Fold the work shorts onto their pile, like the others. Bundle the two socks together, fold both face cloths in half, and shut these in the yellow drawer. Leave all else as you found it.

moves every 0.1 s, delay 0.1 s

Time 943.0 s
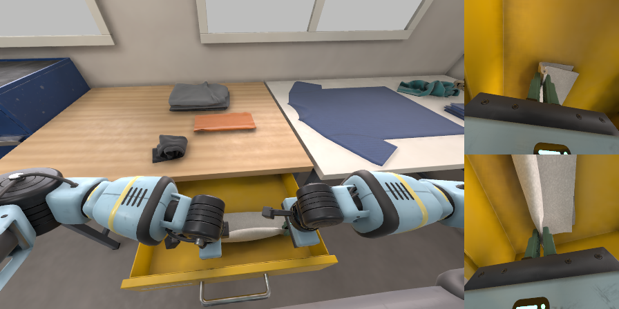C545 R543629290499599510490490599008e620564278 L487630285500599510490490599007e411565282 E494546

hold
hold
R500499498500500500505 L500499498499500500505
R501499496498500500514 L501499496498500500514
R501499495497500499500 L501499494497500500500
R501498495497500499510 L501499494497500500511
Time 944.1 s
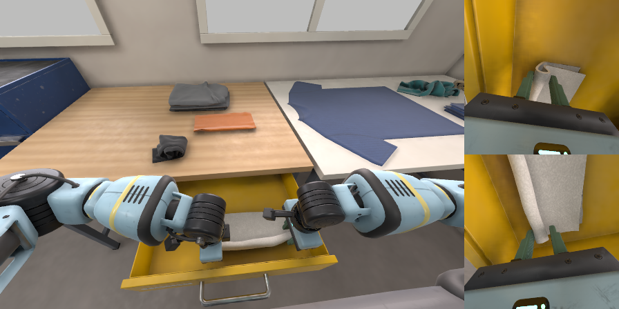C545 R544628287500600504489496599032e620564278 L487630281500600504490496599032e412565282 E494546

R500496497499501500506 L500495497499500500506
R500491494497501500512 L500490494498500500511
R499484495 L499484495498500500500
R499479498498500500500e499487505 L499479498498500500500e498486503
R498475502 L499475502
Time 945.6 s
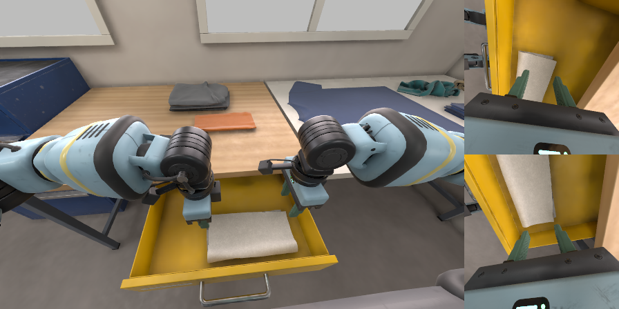C545 R538597299500600500490500599050e614549286 L482598294500600500489500599049e407547283 E494546

R496493512 L496493512
R498497506 L498497506
L499499502
hold
R500500500
hold
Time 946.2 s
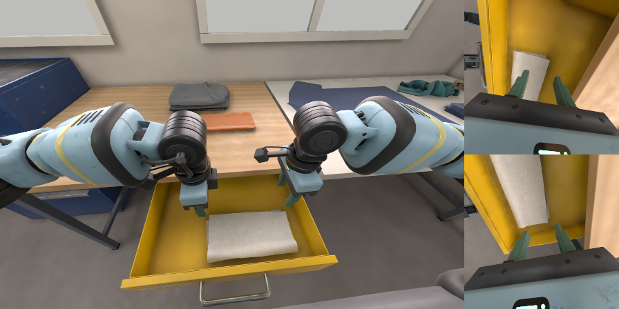C545 R537595303500600500490500599050e612548287 L481596297500600500489500599049e406546283 E494546

hold
B504500500
B517500501
B532500502
B541500503
R500502504 B539501502
Re500496500 B528501501
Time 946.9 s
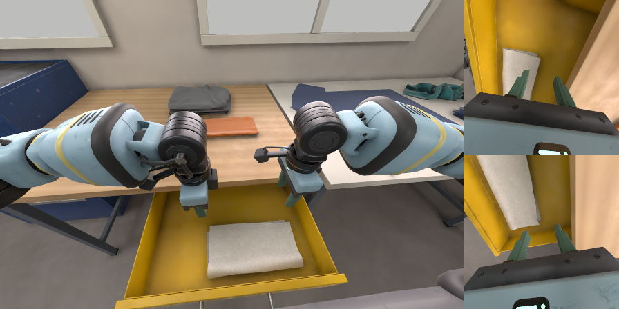C545 R537595302500600500490500599050e612548288 L481597297500600500489500599049e406546284 E494546

L500498497
hold
hold
hold
hold
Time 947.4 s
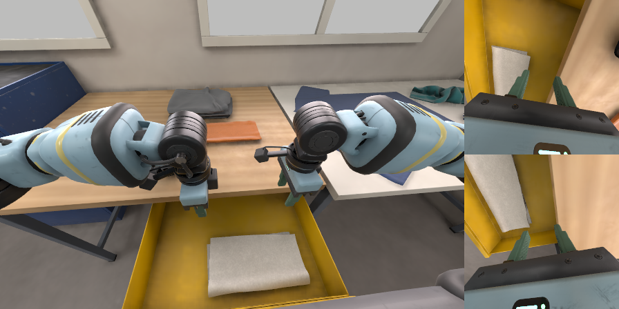C545 R537595303500600500490500599050e612547288 L481596297500600500489500599049e406546284 E494546

hold
hold
hold
hold
R498496507 L498496507
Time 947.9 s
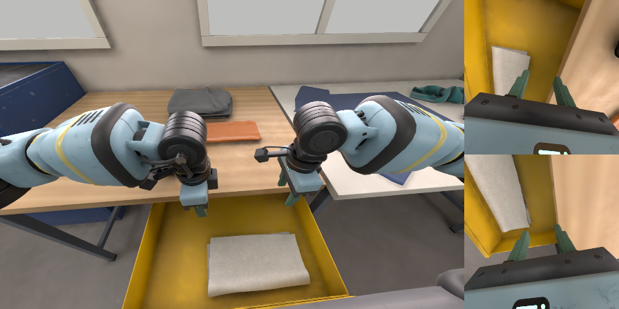C545 R537595303500600500490500599050e612547287 L481596297500600500489500599049e406546283 E494546

R496492515501500500500 L496492515501500500503
R493488524 L493488524
R491486531502500500503 L492486532502500500500
R489485537 L491485538502501500500
R490486540502501500500 L490486540502501500500
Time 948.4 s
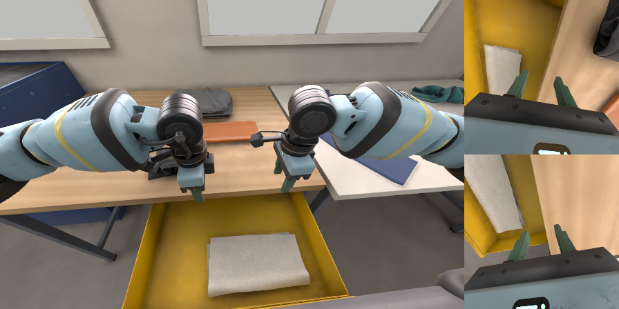C545 R534589314500600502490498599053e606545292 L478591309500600502489498599052e406543283 E494546

R490490541502501500500e481492510 L490489542502500500500
R491493542503500500500e479492510 L491492542503500501500
R492496542e479495509 L492495542
R492500542502500500500 L493499542502501500500
R492502543502500500500 L494502543
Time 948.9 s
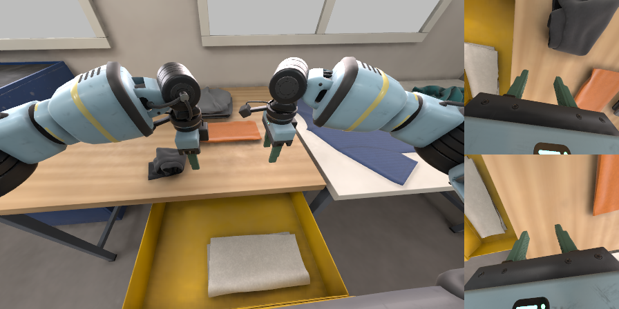C545 R529585335500600504490496599053e596542296 L473587329499600504490495599052e410540285 E494546

R493504543502500500500 L493503543502500500500
R494505543502500500500 L494504544
R494507543502500500500 L495506544502500500500
R495509542502500500500 L495509542
R496511537502500500500 L496510537502500501500
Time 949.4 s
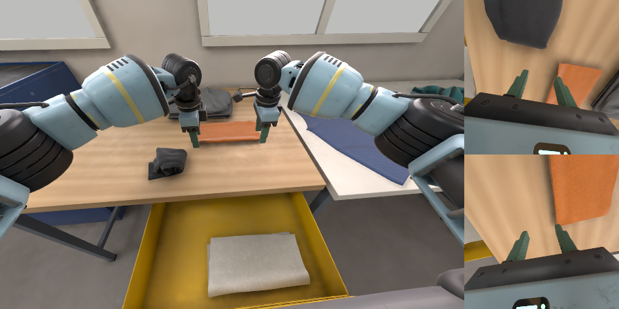C545 R525588360499600506490494599053e576542302 L469589355500600506490494599052e428540289 E494546

R497510529 L498508529
R499507520 L499506521502500500500
R500504511 L499504511
hold
hold
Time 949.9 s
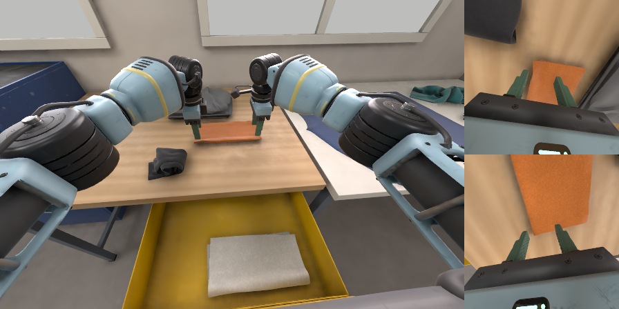C545 R524591372499600507490493599053e565543302 L468593366500600507490493599052e440541290 E494546

hold
hold
R499503500 L500503500
R499506500 L500506500
R499510500501500500500 L500510500
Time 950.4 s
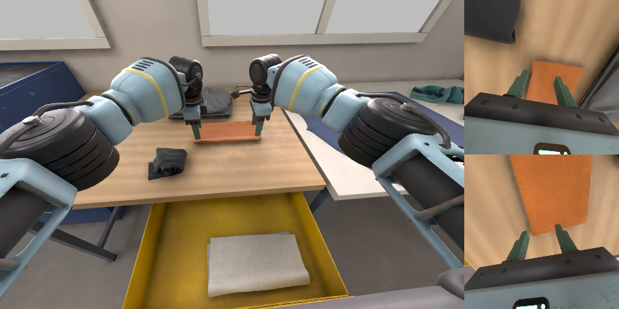C545 R524592372499600507490493599053e565543302 L468594366499600508490492599052e440541290 E494546

R500512500 L500512500
R501514500 L500513500
R501513500500500499500e500503500 L500513500
R500511499 L500511500
R499507500 L500508500500500501500
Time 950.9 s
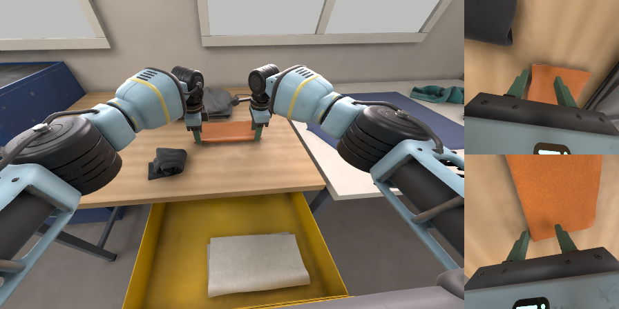C545 R524598371500600508490492599053e566546302 L468600366499600508490492599052e440544290 E494546

R500504500
hold
L500500500
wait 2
R500502500 L500501500
R500503500 L500503500
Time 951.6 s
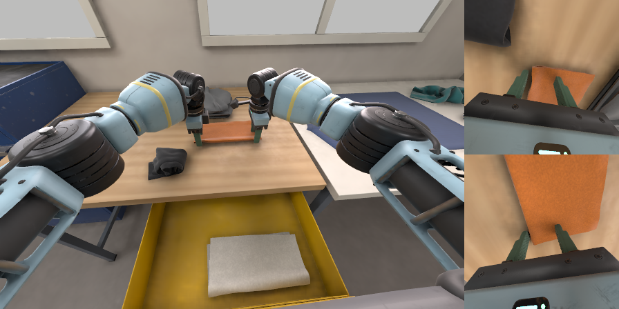C545 R524600371500600508490492599053e566547302 L468602366499600508491492599052e440545290 E494546

R500503500 L500504500
R500503500 L500504500
R500503500 L500503501
R500503501 L500503501
L500504500
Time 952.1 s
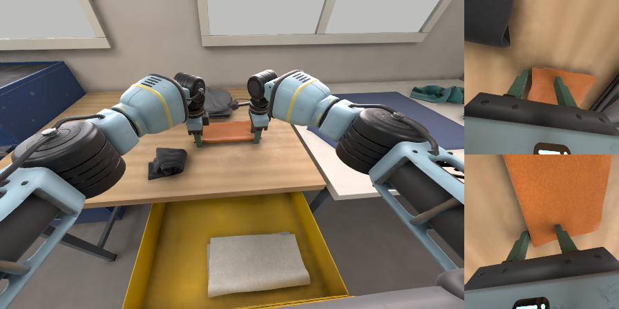C545 R524601372500600508490492599053e566547302 L468603366499600508491492599052e441546290 E494546

R500503500 L500504500
hold
hold
R500502500500500500493 L500503500500500500494
hold
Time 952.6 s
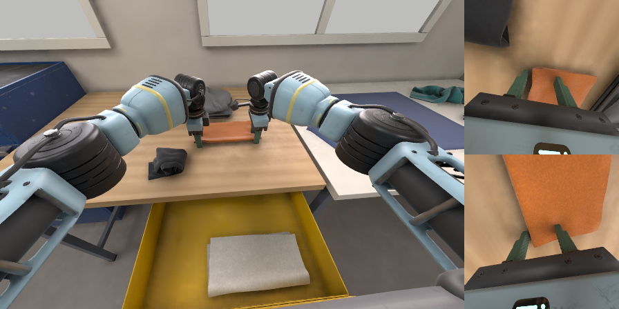C545 R524602372500600509490491599053e566548302 L468604366498600508490491599052e440546290 E494546

hold
R500503500 L500503500
R500503500499500500492 L500503500499500500493
hold
R500504499
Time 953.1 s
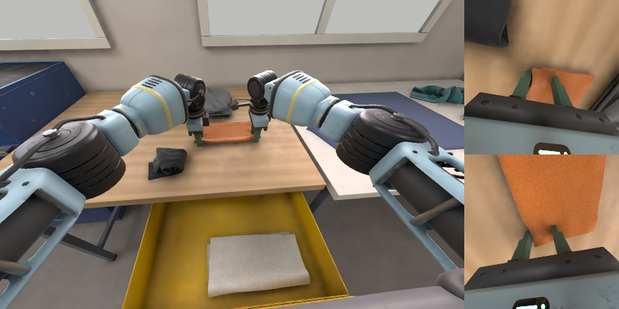C545 R524602372499600509490491599038e566548302 L468604366498600509491491599040e441546290 E494546

L500504499
hold
L500504499499500499497
L500504499499500499509
L500504499
R501504499499500500493 L500504500499500500492
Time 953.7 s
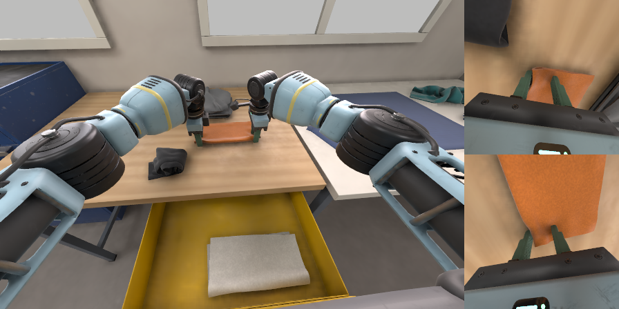C545 R524602372499600510490490599038e566548303 L468604367499600509490491599039e440547290 E494546

hold
hold
hold
R500504499498500499492 L500504498498500500493
hold
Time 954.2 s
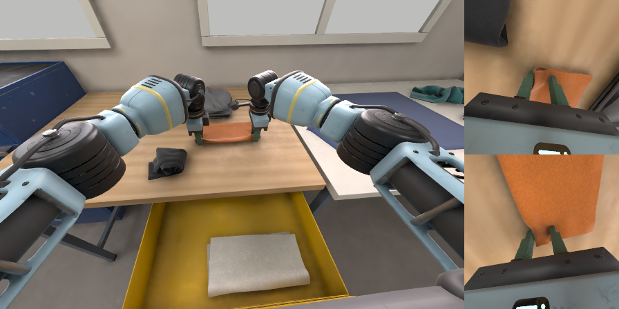C545 R524602372499600509491491599024e566548302 L468604367499600509490491599025e441546290 E494546

R500505499499500500493 L500504499499500500493
hold
R501504499499500500491 L499505499499500500491
R501504499499500500491 L499505499499500500491
R501505499499500500495 L499505499499500500494
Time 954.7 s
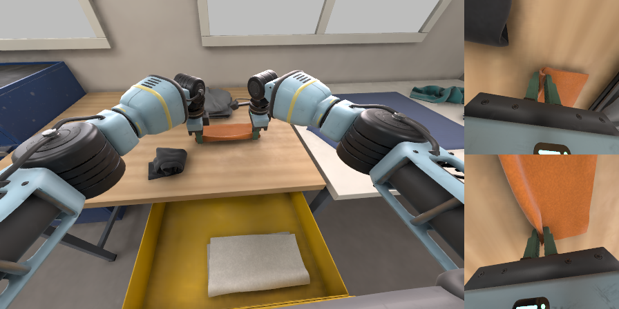C545 R524601372499600510490490599010e567548302 L468604367499600509491491599012e440546290 E494546

R501505499499500499495 L499504499499500500494
R501505500
R500504500 L499505500
hold
hold
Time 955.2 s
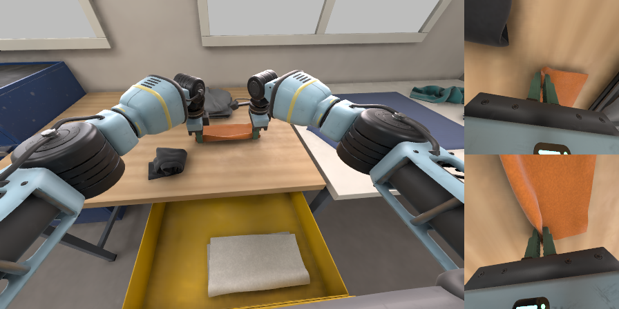C545 R524601372500600510490490599008e566548303 L468604367499600509491491599006e440546291 E494546

R501504500499500500500
L499504500
hold
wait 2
L499504500499499501500
hold
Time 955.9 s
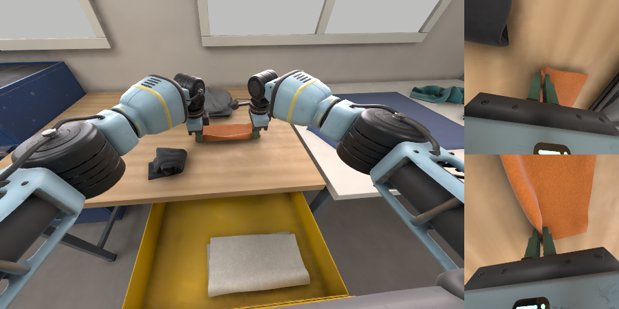C545 R524601372499600509490491599008e567548303 L468604367499600509490491599006e441546290 E494546

L499505500499500500500
hold
hold
L499504500
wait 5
L499505500
hold
hold
L499504499
hold
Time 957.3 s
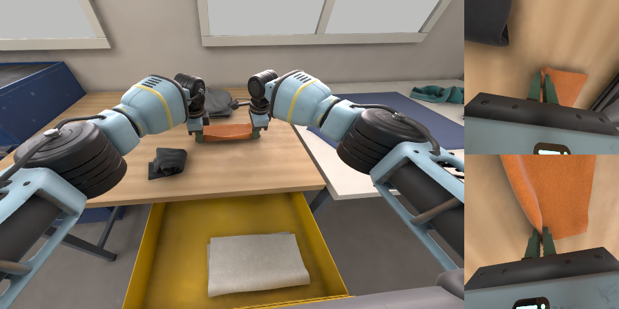C545 R524601372499600509490491599008e566548303 L468604367499600509490491599006e441546290 E494546

L499505500
hold
L499504500
hold
hold
hold
hold
L499505500
hold
hold
L499504500
hold
hold
hold
L499505500
hold
hold
L499504500
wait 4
L499505500
hold
hold
L499504500
hold
hold
R501500498 L499499498
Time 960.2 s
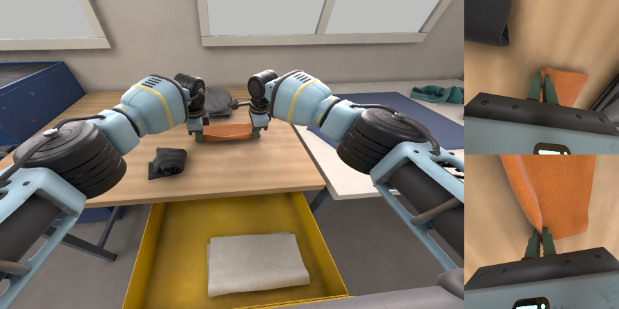C545 R524601372499600509490491599008e566548303 L468604366499600508490491599006e441546290 E494546

R501494496 L500494495
R501487493498500500500 L501486492499500500500
R502480489498500500500 L501479489498500500500
R503476487498500500500 L502474486
R504475485 L504473484
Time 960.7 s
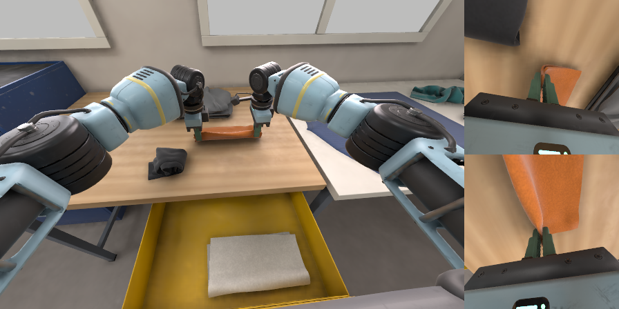C545 R525593367499600507490493599007e572544302 L469595362499600507490493599006e434542290 E494546

R505473484498500499500 L505473483498500500500
R506472482 L506473482
R506473481498501500500 L507474480498500500500
R507476480498501500500e519487495 L507476479498499500500
R508480478498500500500 L508481478498500500500
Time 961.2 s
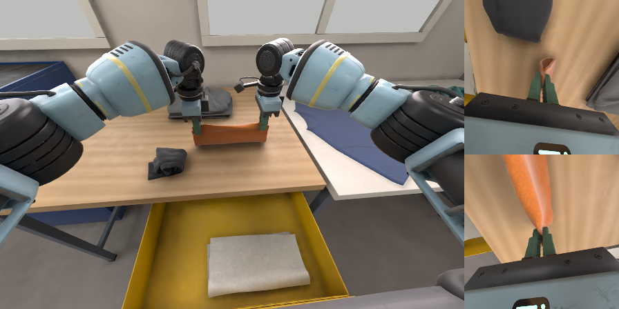C545 R528579357500600505491495599007e581538301 L472580352499600505490495599006e427536289 E494546

R509485477497500500500 L509486477498500500500
R509491476 L509491475498500500500
R509494475498500500500 L509494475498500500500
R509496473 L509496474498500500500
R509496472498500500500 L510497472498500499500
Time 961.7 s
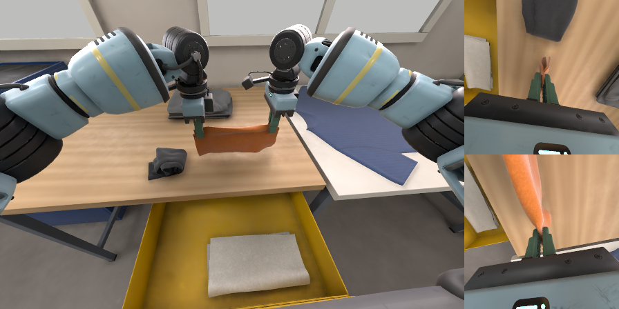C545 R533573344500600503490498600007e592537297 L477575338499600502490497599006e421534288 E494546

R510497471 L510498470
R510498470498500500500e522492490 L510499470498500500500
R511498471498500500500e522487489 L510499471e496491498
R510498473498500500500e519492490 L510499472498500500500e495489497
R508499478 L508500477e496494498
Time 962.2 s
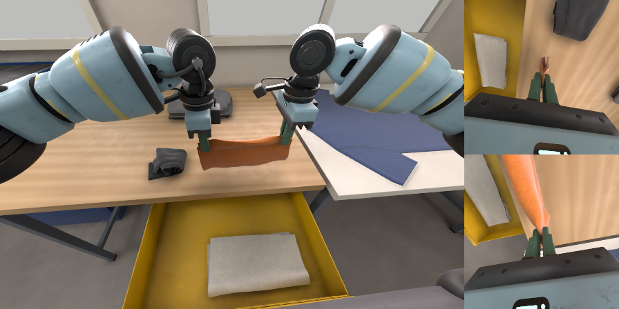C545 R538572328500600501490499600007e604534292 L483574323499600501490499600006e417531286 E494546

R505500484 L505500485
R502500492 L502500493
hold
R500500500498500500500 L500500499499500500500
L500500500
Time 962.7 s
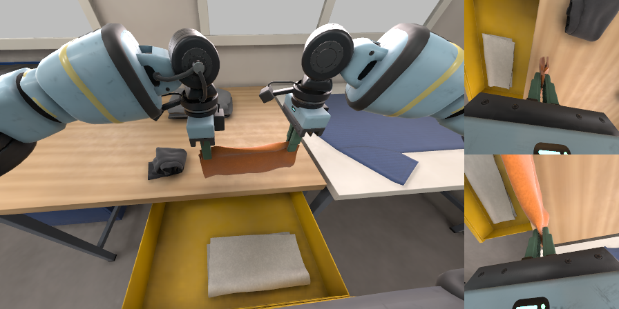C545 R540571324500600500490500600007e607534290 L484573318500600500490500600006e416531286 E494546

hold
hold
B494500500
B482500500
B467500500
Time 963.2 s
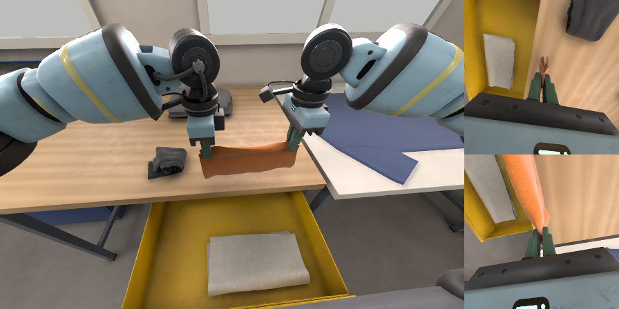C545 R540572323500600499490502600007e606534290 L484574318500600499490501600006e417530286 E494546

B459499500
B461499500
B473500499
hold
hold
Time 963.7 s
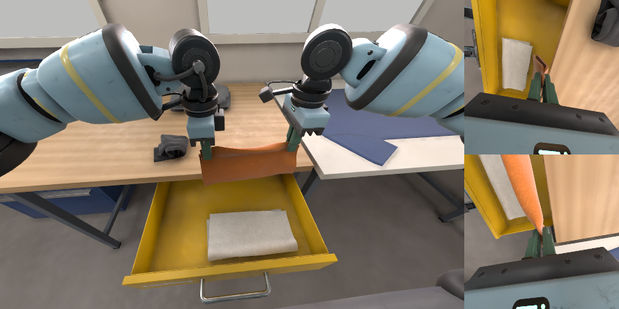C545 R540571324500600499490501600007e606534292 L484573318499600500490500600006e416531288 E494546

hold
hold
hold
hold
hold
